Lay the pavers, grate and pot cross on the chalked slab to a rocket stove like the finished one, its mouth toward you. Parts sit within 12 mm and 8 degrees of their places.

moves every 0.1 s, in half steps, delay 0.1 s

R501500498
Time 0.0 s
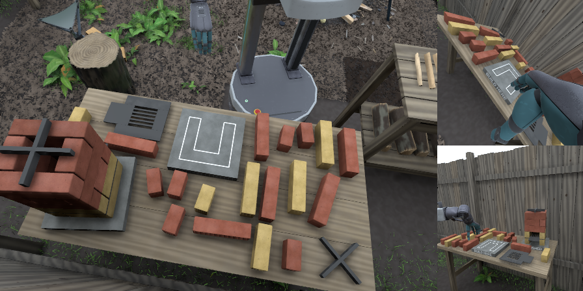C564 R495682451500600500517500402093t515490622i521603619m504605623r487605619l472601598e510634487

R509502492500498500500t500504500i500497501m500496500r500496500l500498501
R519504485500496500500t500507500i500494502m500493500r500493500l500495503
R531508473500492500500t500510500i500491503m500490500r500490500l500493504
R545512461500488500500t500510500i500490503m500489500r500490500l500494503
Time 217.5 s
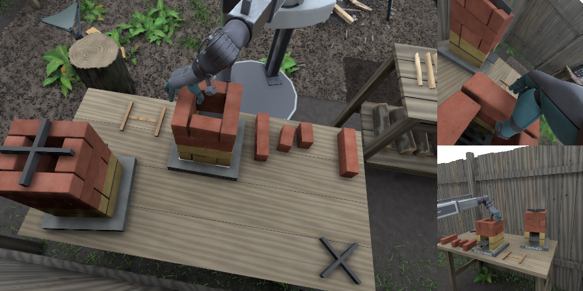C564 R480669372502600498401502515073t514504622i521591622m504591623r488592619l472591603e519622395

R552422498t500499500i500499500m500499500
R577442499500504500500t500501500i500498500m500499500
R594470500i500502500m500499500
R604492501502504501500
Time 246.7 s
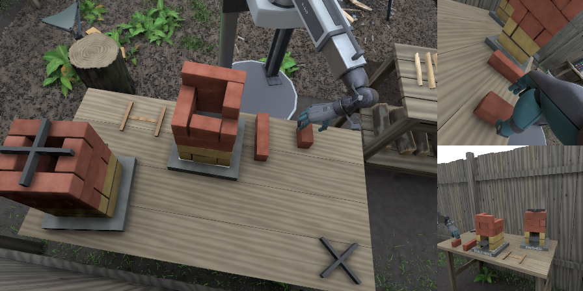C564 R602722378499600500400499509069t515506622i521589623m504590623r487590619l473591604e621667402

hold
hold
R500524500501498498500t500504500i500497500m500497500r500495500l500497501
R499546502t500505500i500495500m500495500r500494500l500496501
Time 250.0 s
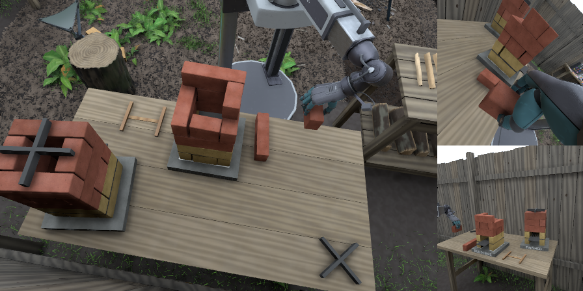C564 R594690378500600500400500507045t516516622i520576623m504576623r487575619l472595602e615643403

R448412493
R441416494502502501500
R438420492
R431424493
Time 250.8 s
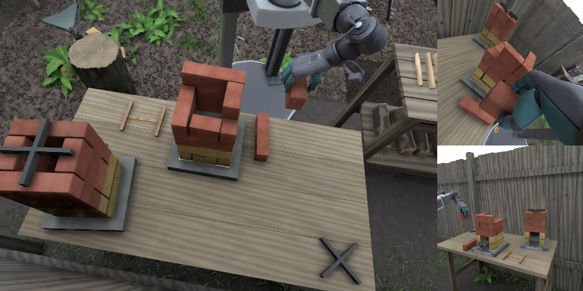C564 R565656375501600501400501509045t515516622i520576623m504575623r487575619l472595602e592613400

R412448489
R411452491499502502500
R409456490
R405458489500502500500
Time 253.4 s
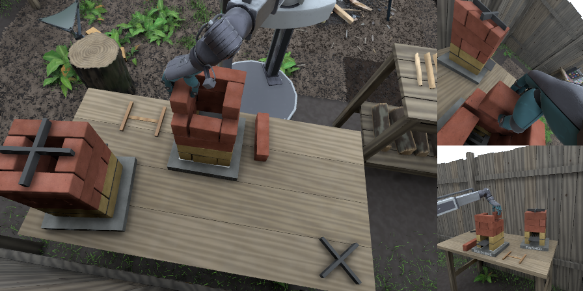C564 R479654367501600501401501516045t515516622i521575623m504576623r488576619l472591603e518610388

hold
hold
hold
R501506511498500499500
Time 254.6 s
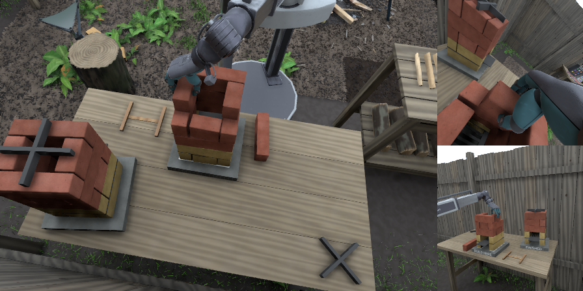C564 R480660372502600499401502517045t515516622i521576623m504576623r488576619l472595602e519614394

Rt498503499i500508500m500508500r500507500
Rt496493500i500511500m500511501r501511500
Rt497493500i499511499m501511501r502511500
R501502498t498493500i499511499m501511501r501511500
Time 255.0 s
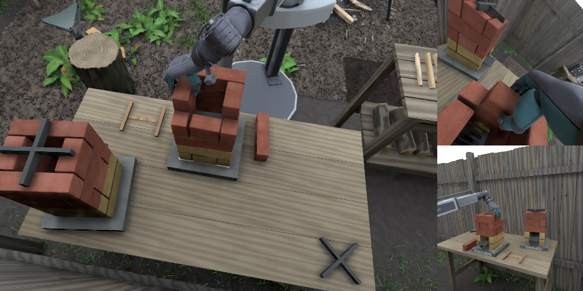C564 R480659372502600498401502517055t513514622i521584623m504584624r488584619l472595602e519614394

Rt499493499i500509498m500509499r499508500
Rt498493500m499507499
Rt498492500r499504500
hold
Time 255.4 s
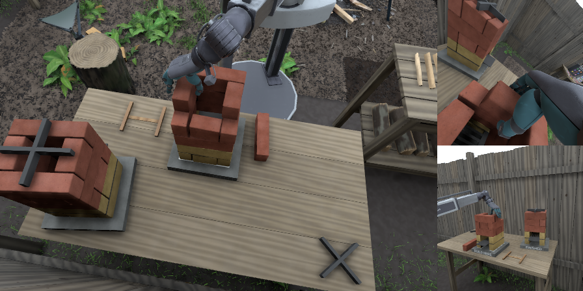C564 R480660372502600499401502517075t511505622i521594622m504594623r488593619l472595602e519614394

hold
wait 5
R501502498
hold
hold
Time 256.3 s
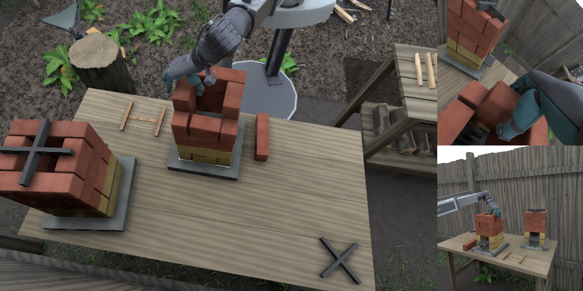C564 R480660372502600499401502517079t510501622i521594622m504595623r488595619l472595602e519614394

hold
R501486498t505503500i500497501m500498500r500496500l500497501
R501468498t505505500i500495501m500496500r500495500l500496502
R502450499l500497501
R511438499t501501500i500499500m500501500
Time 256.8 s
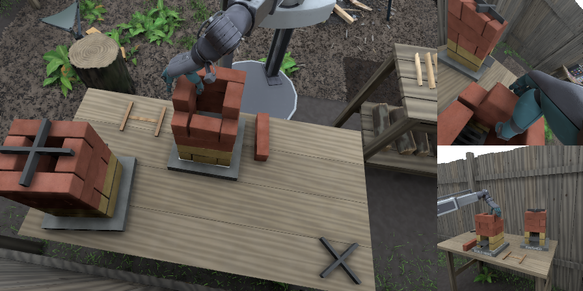C564 R480656372502600498401502517075t514503622i521592622m504593623r488592619l472593603e518612394

R533426501500498500500t501506500i500497500m500499499l500499501
R558424502t500499500i500499500
R582442503500498500500t500502500i500498501m500499500
R597466503502496501500t500498500i500501500m500498500
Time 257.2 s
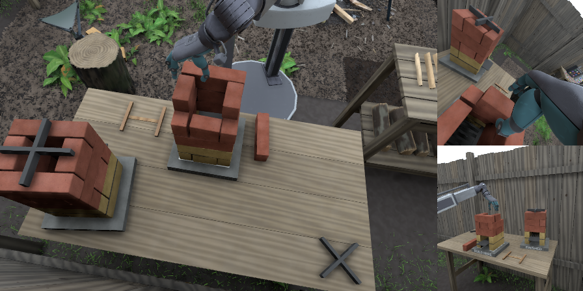C564 R487641373502600498401502516068t515507622i521588623m504592623r488590619l472591604e524598394

R607484504
R608496502500498500500
R608506502500496500500
R609514504502496501500
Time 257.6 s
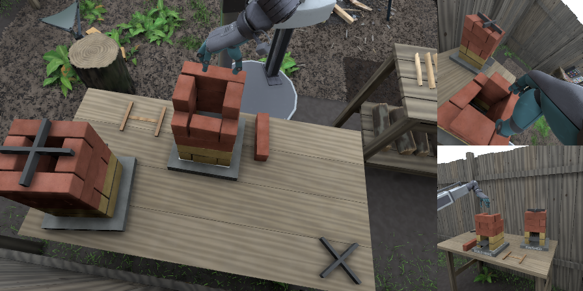C564 R510636374501600498401501514069t515506622i521589623m504590623r488590619l472591604e544595397

R605526503502496501500
R599540502
R591554501501498498500
R582566503501496498500
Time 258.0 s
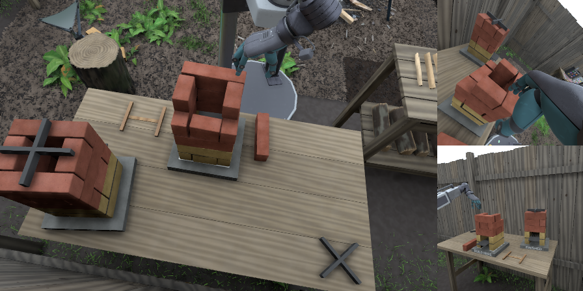C564 R533641375500600499401500511069t515506622i521589623m504590623r488590619l472591604e564600399

R570582502
R556590500502498501500
R544596500
R535602500
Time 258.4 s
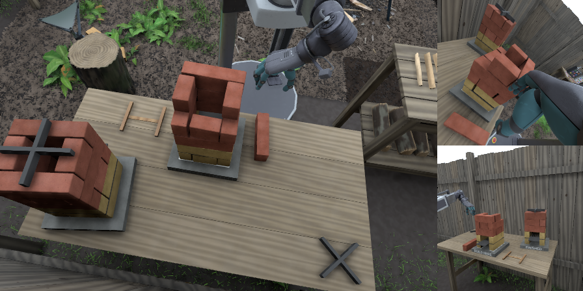C564 R549658376499600499400499509069t515506622i521589623m504590623r488590619l472591604e577615401

R523602498
R515602498
R508606500
R504606499
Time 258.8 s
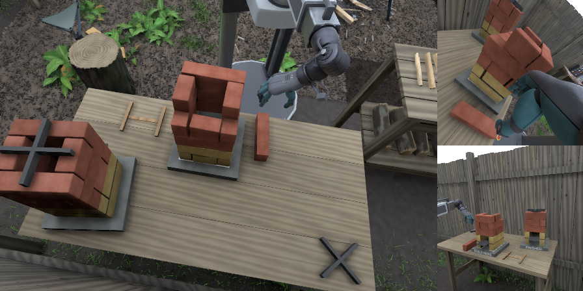C564 R555682376499600500400499509069t515506622i521589623m504590623r488590619l472591604e582634402

R501606498
R501604498
R500594500
R498580499
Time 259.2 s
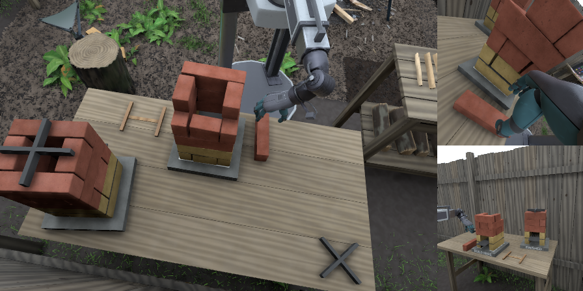C564 R556705376500600500400500509069t515506622i521589623m504590623r488590619l472591604e583653402

R498562499
R501542498
R501520498
hold
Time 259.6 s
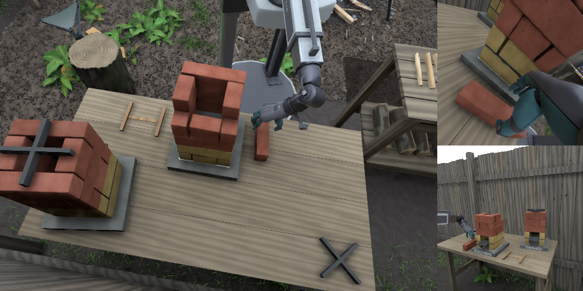C564 R556720376500600500400500509069t515506622i521589623m504590623r488590619l472591604e583665402

hold
hold
hold
R498524499500498500500t500503500i500497500m500496500r500496500l500497501
R498548499t500505500i500495500m500495500r500494500l500496501
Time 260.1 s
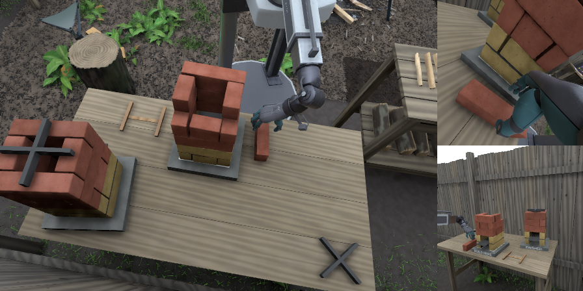C564 R556721376500600500400500509069t515506622i521589623m504590623r488590619l472591604e583665402

R500552500i500495500m500495500
R501544498t500503500i500494500m500495500r500495500
R501534498t500502500i500494500m500495500r500495500l500501500
R500526500t500502500i500494500m500495500r500495500l500502500
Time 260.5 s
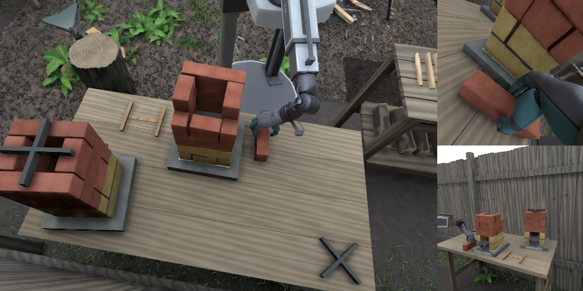C564 R556732376500600500400500508057t515511622i521582623m504583623r488583619l472587605e583674402

R500518500t500503500i500494500m500495500r499495500l500506498
R499510498t500503500i500495500m500495500r499495500
Rt500504500i500501500m500495500r500495500
Rt500504500i500501500m500501500r500495500
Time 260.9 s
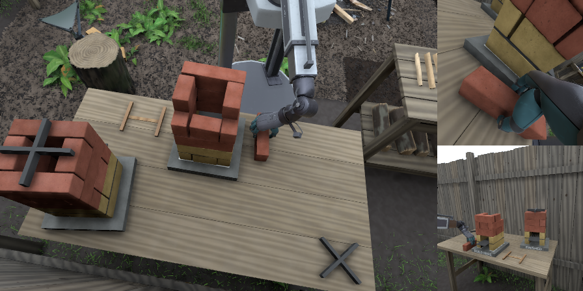C564 R555735376500600499400500508049t515514622i521577623m504578623r487578619l472592603e583678401

Rt500501500r501500500
Rt501511498i500492500m500496499r500498500l500499500
Rt502524494i500485498m500491498r500496499
Rt503534489i500480497m500488498r500495499
Rm500490498r501494499l500503499
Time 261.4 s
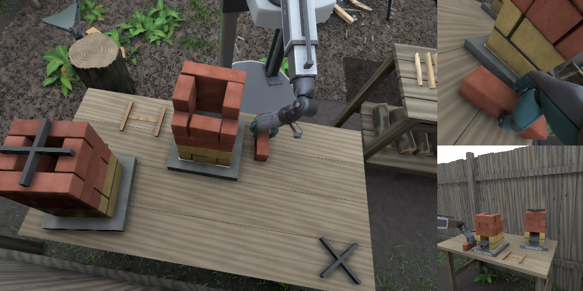C564 R556735376500600500400500508046t515517622i521577623m504577623r487577619l472592603e583678401

Ri499481497m500489498l500504498
hold
Rl500499500
R500498500i499480496l500499501
R500488500
R501472498l500502499
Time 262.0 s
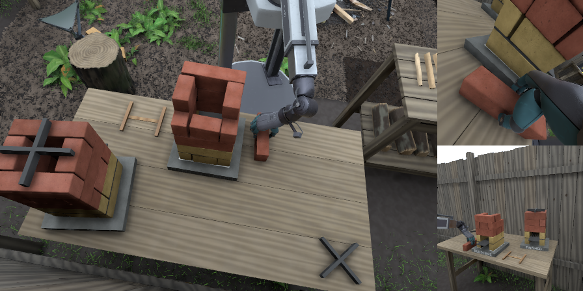C564 R556735376500600500400500508044t515517622i521576623m504577623r488577619l472594602e583677402

R499448498l500499500
R499426498500500500500
R497398497500498500500t501533489i500481497l500499500
R498384493l500504499
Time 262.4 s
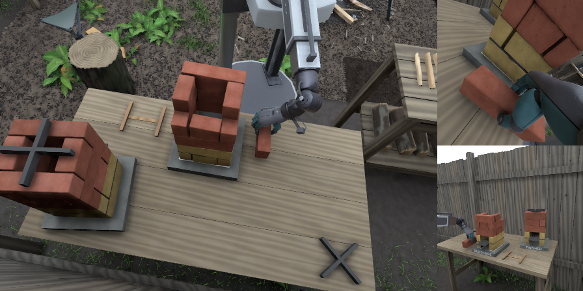C564 R556723375500600500400500508044t517517622i520576623m504576623r488576619l472594602e583670402

R496386491500496500500
R495390488500494500500
R494390484500494500500
R493388479500492500500t500533489r500496500l500499501
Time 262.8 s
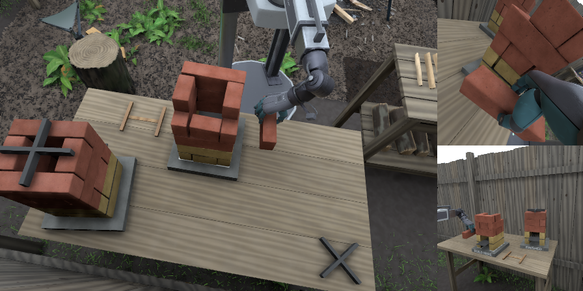C564 R555699373500600500400500504044t516517622i520576623m504576623r488576619l472598601e582650401

R493392475500488500500
R489394472500486500500
R489398468500486500500r500495499l500498501
R488400463500482500500
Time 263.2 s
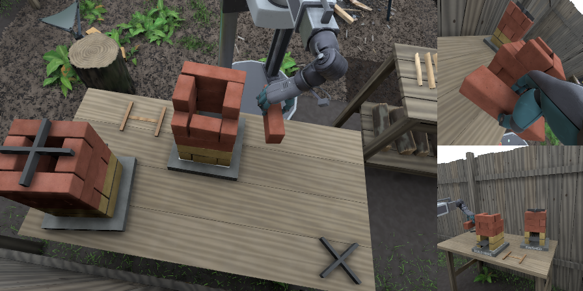C564 R553676368500600500400500495044t516517622i520576623m504576623r488576620l472596601e580631398

R486400456500478500500
R482404453500478500500
R477406450500474500500t500533489m501489497l500498501
R474412447500470500500
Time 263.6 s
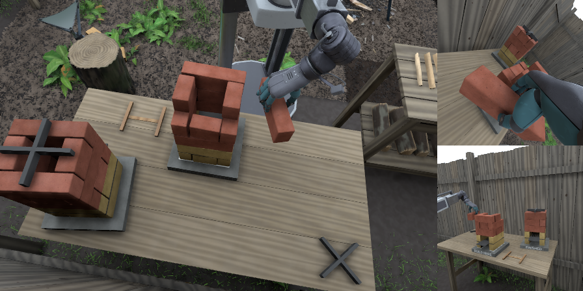C564 R549656358500600501402501479044t516517622i520576623m504576623r488576619l472595602e577614392

R470418446498468499500
R466422446498464499500
R461432453498464499500i500481497l500498501
R457442461498464499500
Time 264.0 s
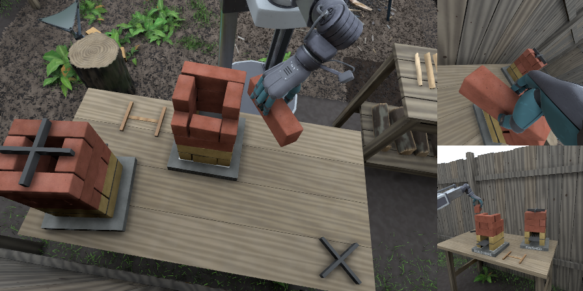C564 R542639346501600501411501454044t515517622i520576623m504576623r488576619l472593603e568599386

R453450468500464500500
R451454475500464500500
R447460483498464499500l500498501
R443466490498464501500
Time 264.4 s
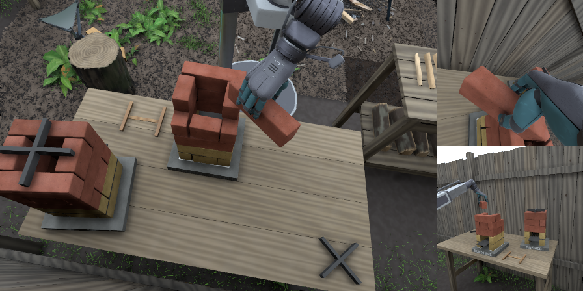C564 R532630339501600501427501431044t515517622i521576623m504576623r488576619l472591604e555590383

R440472499498466499500
R438476507498466499500
R432482512500464500500l500498501
R431494516500464500500
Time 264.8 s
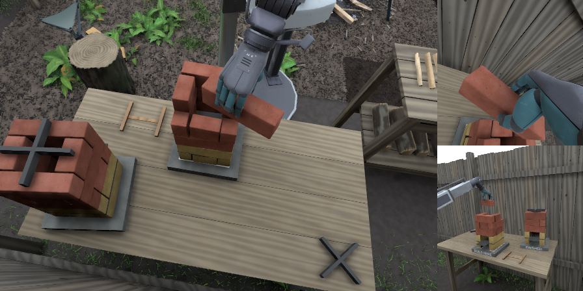C564 R518626339501600500449501414044t515517622i521576623m504576623r488576619l472589604e538586386

R429512521500464500500
R431532524500466500500l500498501
R440556522500470500500
R453574518500476500500
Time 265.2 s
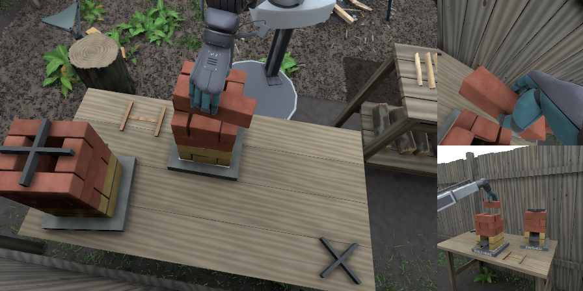C564 R502632343501600501473501404044t515517622i521576623m504576623r488576619l472587605e518589391

R471576513499486502500l500498500
R487566509499494502500
R496550505500496500500
R499532502l500504499
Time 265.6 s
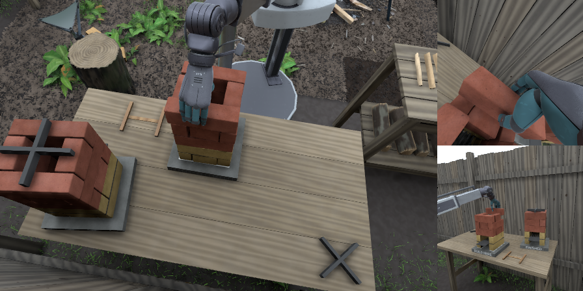C564 R496650346500600501484501401045t514517622i521576623m504576623r488576619l472584605e510605395

R500510500t502534488l500506499
R502496501
hold
Rl500499500
hold
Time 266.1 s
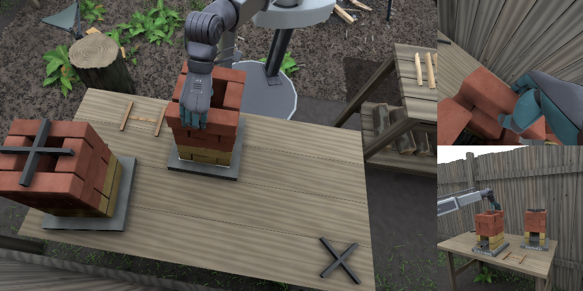C564 R496654346501600500484500401044t514517622i521576623m504576623r488576619l472590604e509610395

hold
R502488501l500503499
R503488503
hold
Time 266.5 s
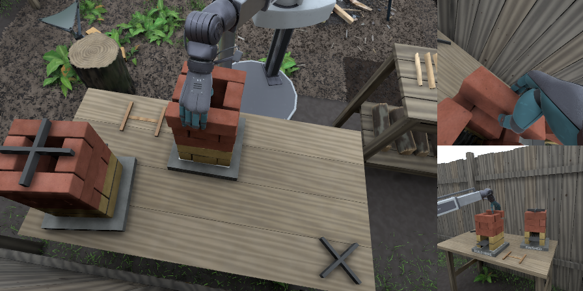C564 R496654346501600500484501401044t514517622i521576623m504576623r488576619l472589604e509610395

R502490501
hold
hold
R504500509
R508510517501502502500
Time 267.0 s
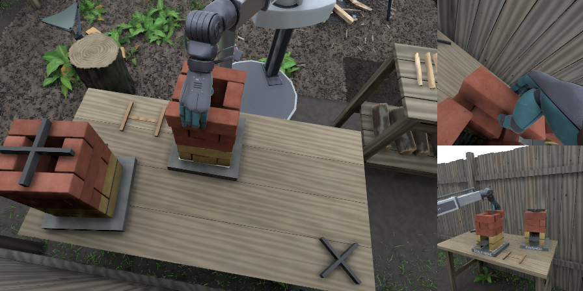C564 R496654346501600500484501401044t514517622i521576623m504576623r488576619l472592603e509609395

R509512519501502504500
R508510517
R505504510
R503500505502500501500t503534488m500489496l500501500
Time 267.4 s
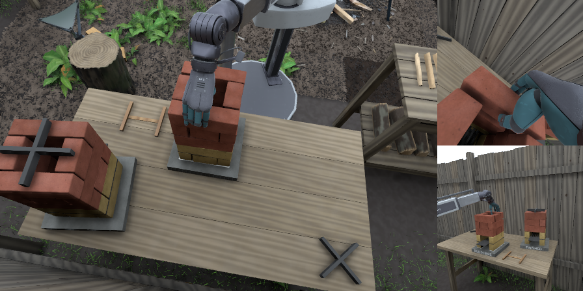C564 R497658350499600501483500401044t514517622i521576623m504576623r488576619l472592603e511613399

hold
hold
hold
Rt496493500i500508500m500512501r500514500l500502499
Rt496491500i499514499m500514501r501514500
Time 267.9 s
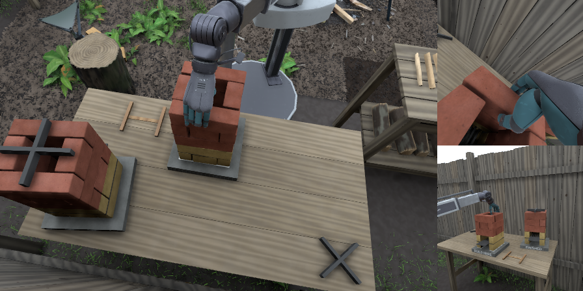C564 R497659350499600501483501401044t515517622i521576623m504576623r488576619l472593603e512614399

Rt496491500i499514499m501514501r502514500
R500508500t498491499i499512498m500513499r500511499
R501510498t498490499i501505499m500508499r499507500
Rt498493499i501502500m500504499
